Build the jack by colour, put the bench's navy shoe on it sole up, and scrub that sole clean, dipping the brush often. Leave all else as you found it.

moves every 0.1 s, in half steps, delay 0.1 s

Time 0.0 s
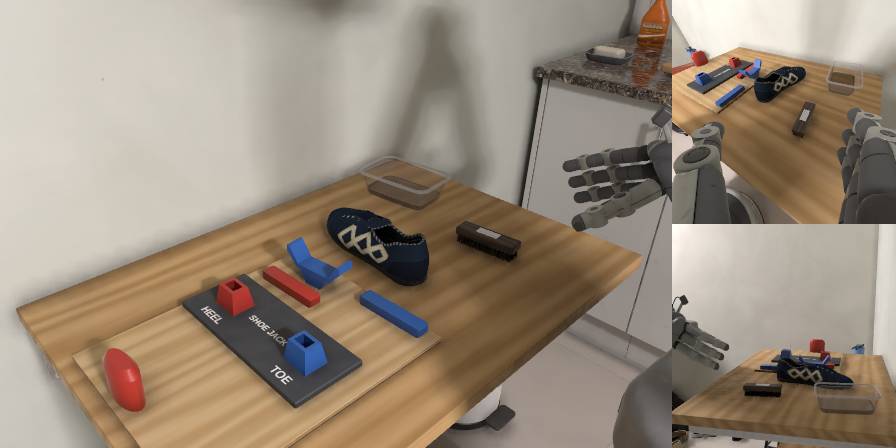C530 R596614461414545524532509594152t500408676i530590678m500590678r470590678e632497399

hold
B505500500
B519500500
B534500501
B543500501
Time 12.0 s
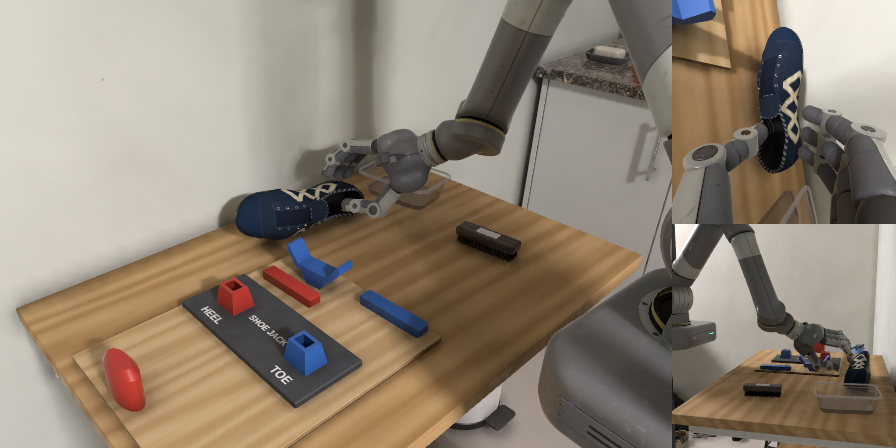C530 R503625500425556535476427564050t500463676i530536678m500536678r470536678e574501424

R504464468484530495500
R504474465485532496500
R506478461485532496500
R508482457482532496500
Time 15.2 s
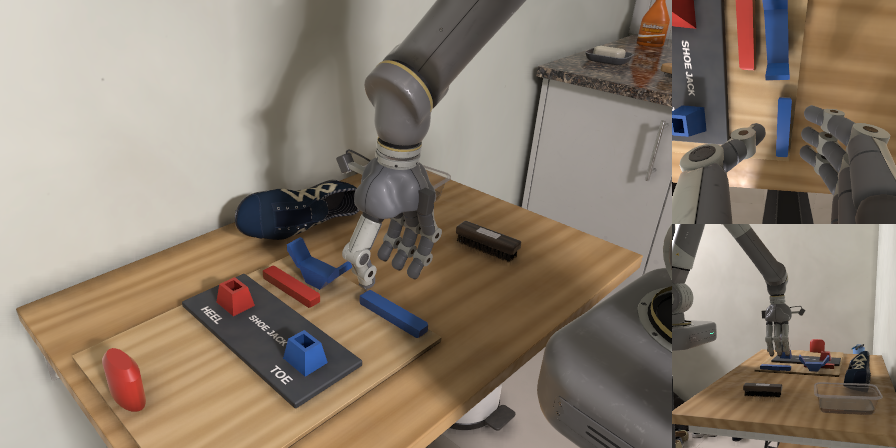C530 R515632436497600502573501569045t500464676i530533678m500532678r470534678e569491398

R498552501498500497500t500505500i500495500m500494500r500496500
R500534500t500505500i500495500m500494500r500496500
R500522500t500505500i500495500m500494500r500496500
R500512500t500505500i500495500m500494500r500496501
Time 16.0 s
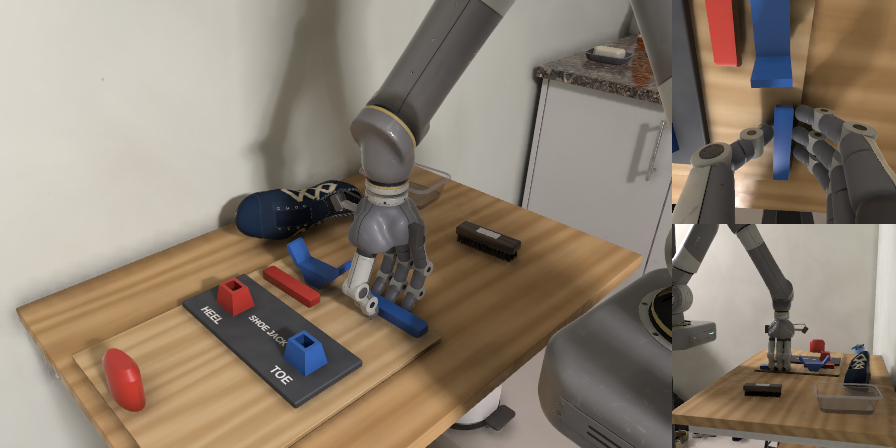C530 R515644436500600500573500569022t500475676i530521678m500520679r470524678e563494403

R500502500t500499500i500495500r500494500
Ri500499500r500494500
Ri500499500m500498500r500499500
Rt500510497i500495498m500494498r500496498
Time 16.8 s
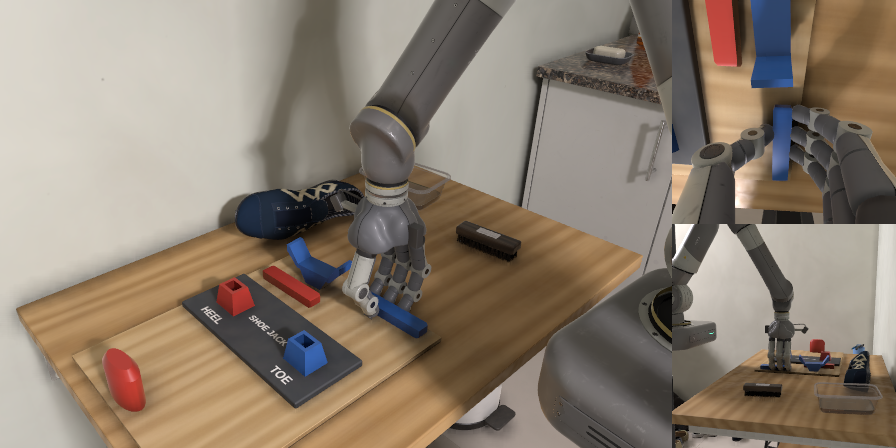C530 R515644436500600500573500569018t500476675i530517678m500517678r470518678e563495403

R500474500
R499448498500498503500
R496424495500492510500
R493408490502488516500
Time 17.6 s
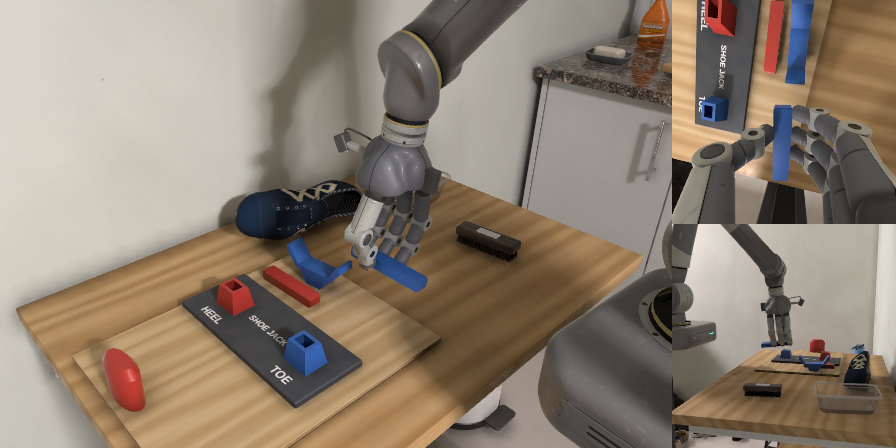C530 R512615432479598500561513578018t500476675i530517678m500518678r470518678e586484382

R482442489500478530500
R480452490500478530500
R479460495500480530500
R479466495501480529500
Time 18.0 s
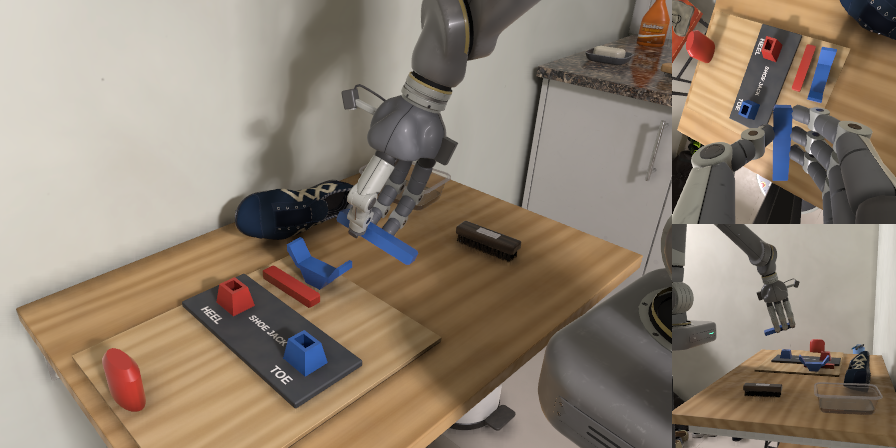C530 R507603430458591496543524587018t500476675i530517678m500518678r470518678e593483374

R478472497501480529500
R477474499500480530500
R477476502501480532500
R475478503501480532500
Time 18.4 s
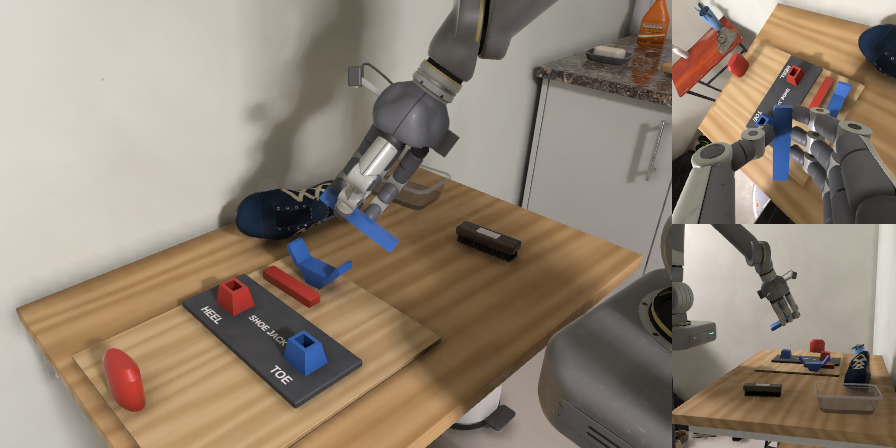C530 R501596429440579489523531592018t500476675i530517678m500518678r470518678e593483375

R477482499501478529500
R479486498501478529500
R482488496501480532500
R482490493501480532500
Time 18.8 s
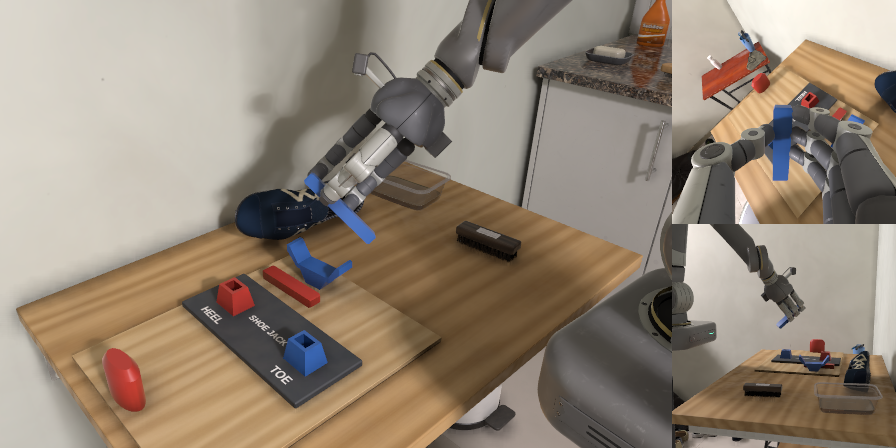C530 R496592429426564479501533595018t500476675i530517678m500518678r470518678e589484382

R485492489502480530500
R487496485502480530500
R489500481500480530500
R490502480500480530500
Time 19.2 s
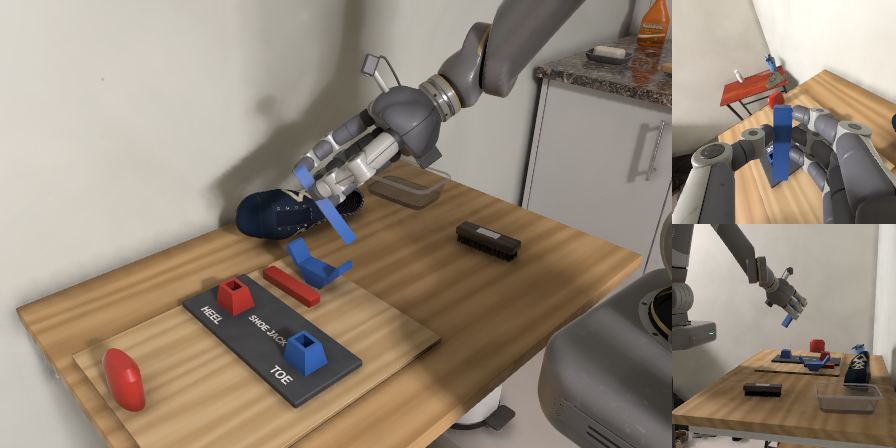C530 R492590426417546468480529594018t500476675i530517678m500518678r470518678e585486393

R491506477502480530500
R493512470502478530500
R494520468500478530500
R493530470500480530500
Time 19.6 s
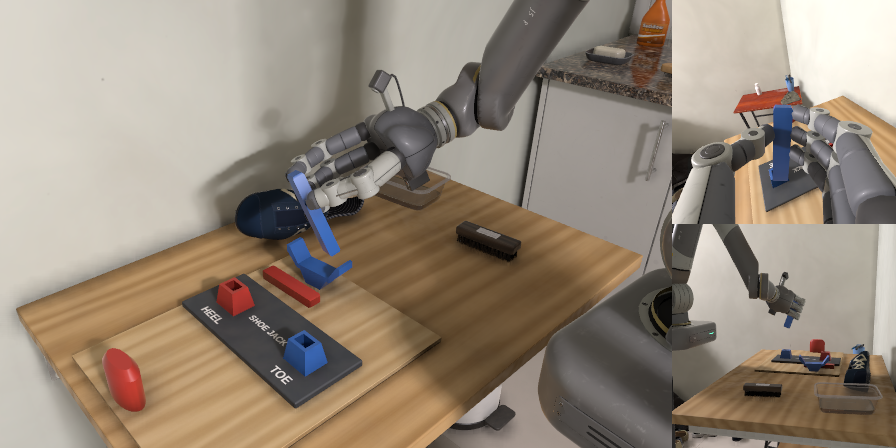C530 R490592420415527455459521589018t500476675i530517678m500518678r470518678e579492407

R494542468502480530500
R495554466502480530500
R495564466501480529500
R496570471500482524500
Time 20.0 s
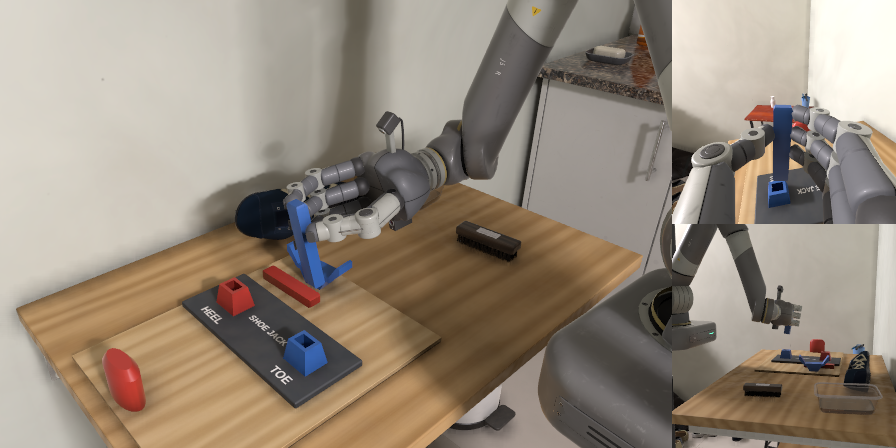C530 R489602412419509442443509582018t500476675i530517678m500518678r470518678e572506430

R497564480500488517500
R499552488501494509500
R499528496
R502508499500500500500
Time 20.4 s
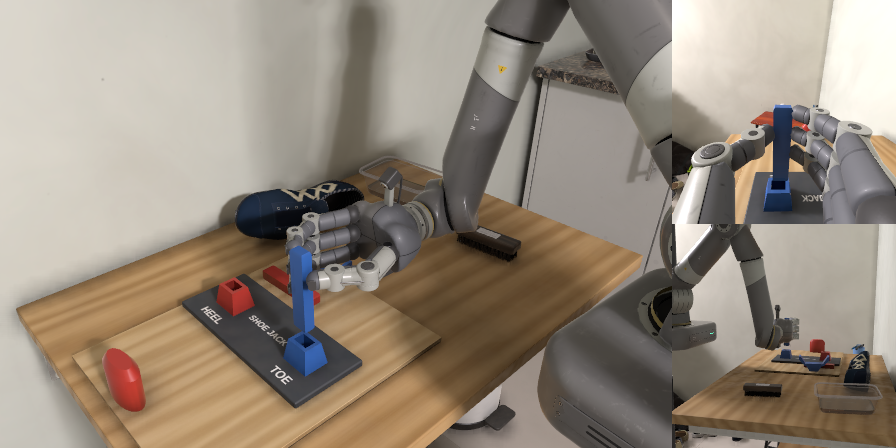C530 R488614408423500436436501577018t500476675i530517678m500518678r470518678e568520442

R502500499
hold
hold
R502502499
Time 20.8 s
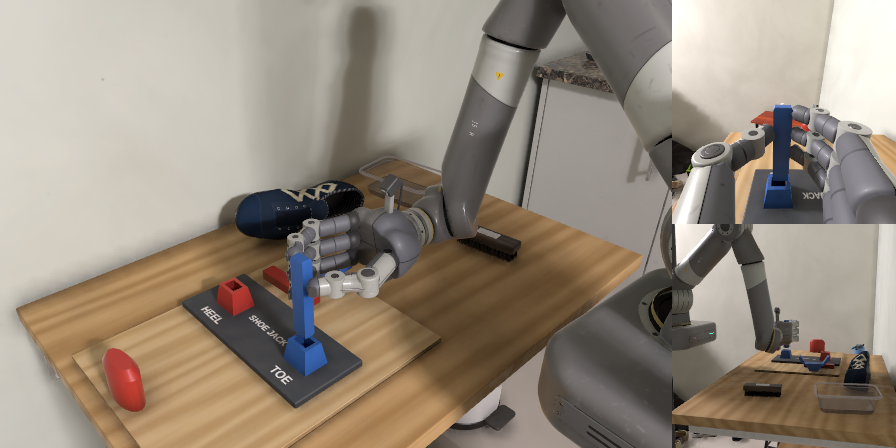C530 R489615408423500436436502577018t500476675i530517678m500518678r470518678e568520442

R502504499
R502504499
R502506499
R503508500
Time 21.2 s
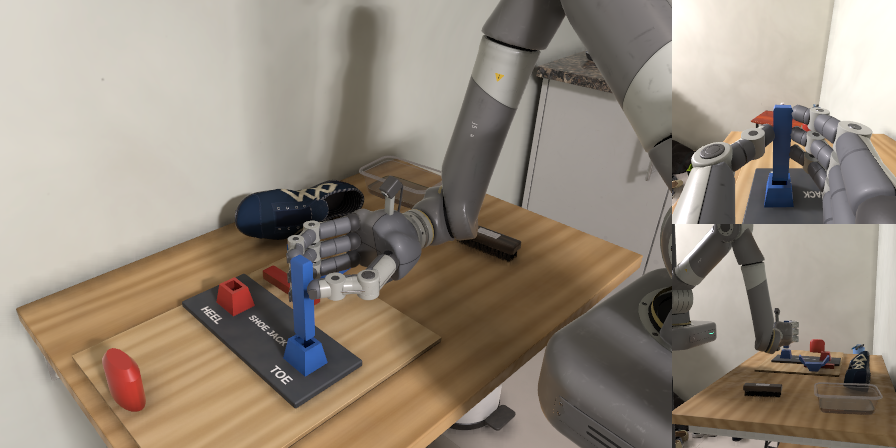C530 R489615408423500436436502577018t500476675i530517678m500518678r470518678e568521443

R503510500
R500510500
R500510500
R500512500502498499500
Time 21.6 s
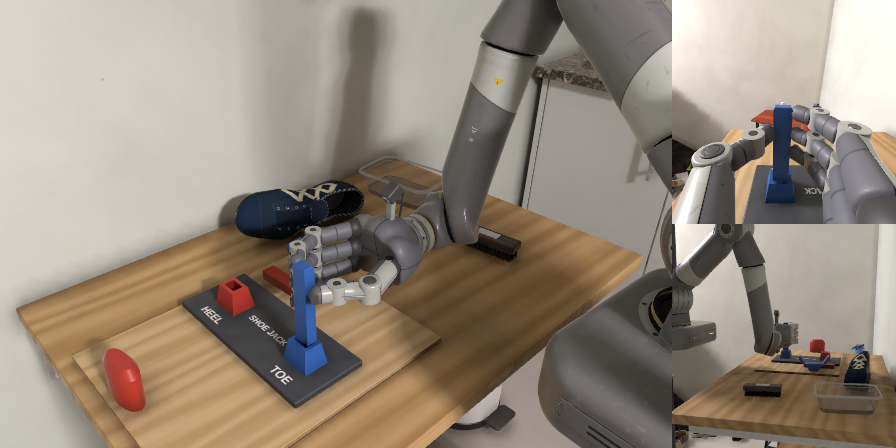C530 R489617408423500436436502577018t500476675i530517678m500518678r470518678e568522444

R500500500500500500500
hold
R500500500500500500500
hold
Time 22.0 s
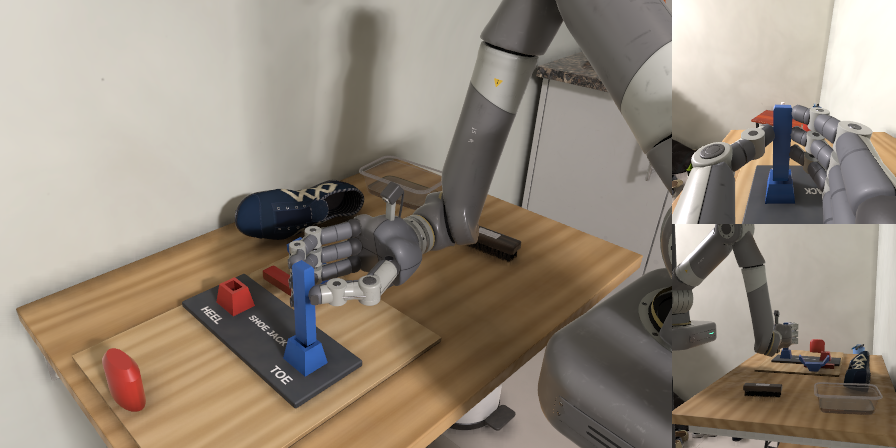C530 R489617408423500436436502577018t500476675i530517678m500518678r470518678e568522444

hold
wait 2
R500502500
R500502500502500499500
R500504500
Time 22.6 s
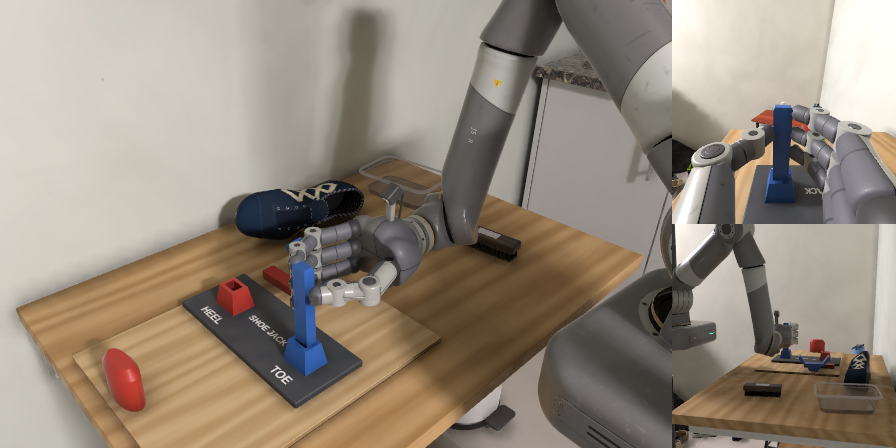C530 R489618408423500436436501577018t500476675i530517678m500518678r470518678e568522444

hold
R501504502
R501504502
hold
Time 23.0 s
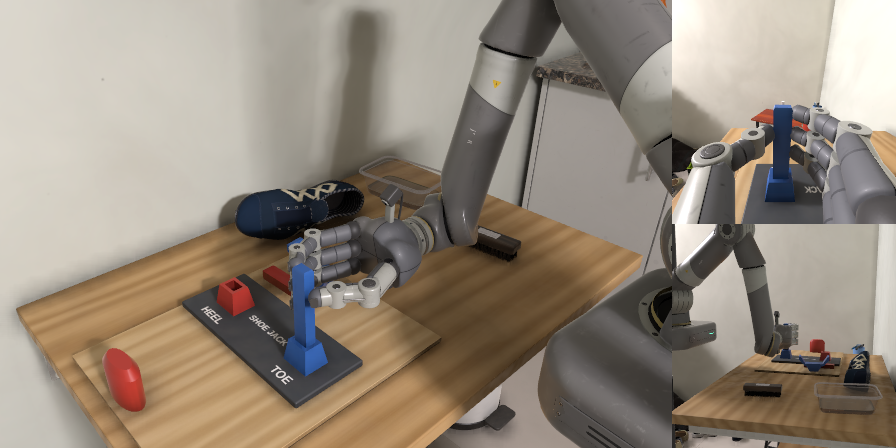C530 R489619408423500436436501577018t500476675i530517678m500518678r470518678e567523444

R501502502
R500504500
R500504500
R501504502
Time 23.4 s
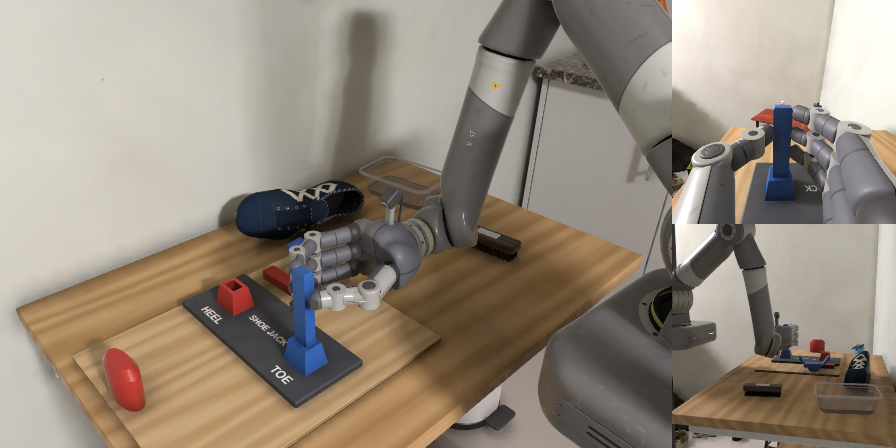C530 R489619408423500436436501577018t500476675i530517678m500518678r470518678e567524445

R501504502
hold
R502504499
R502504499
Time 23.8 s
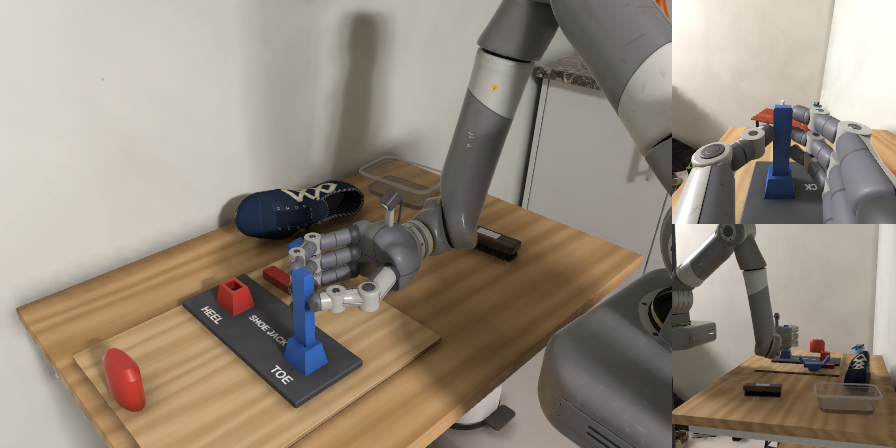C530 R489620408423500436436501577018t500476675i530517678m500518678r470518678e567524445

R501504502
R501504502
hold
R500502500
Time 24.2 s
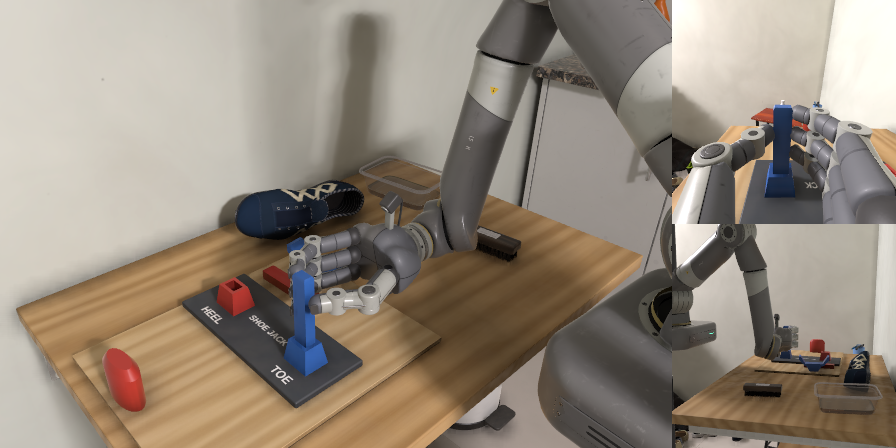C530 R489621408423500436436501577018t500476675i530517678m500518678r470518678e567525446

R500504500
R501504502
R503504500
hold
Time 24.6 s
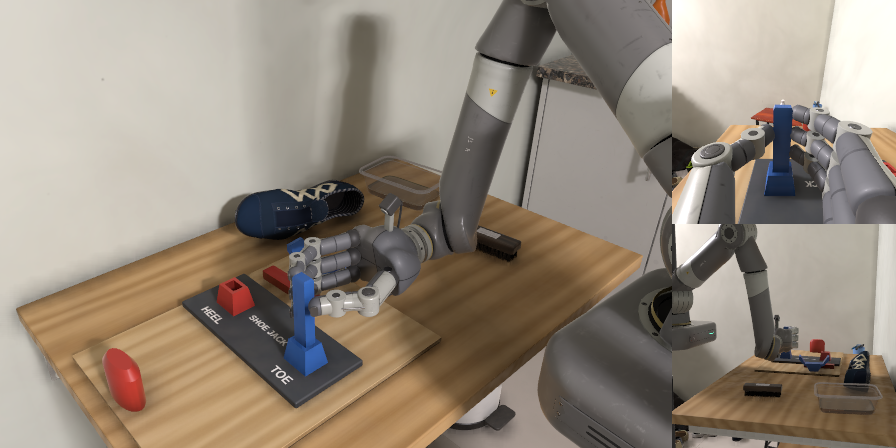C530 R489622408423500436436501577018t500476675i530517678m500518678r470518678e567526446

R501504502
Rr500487495
R500504500
hold
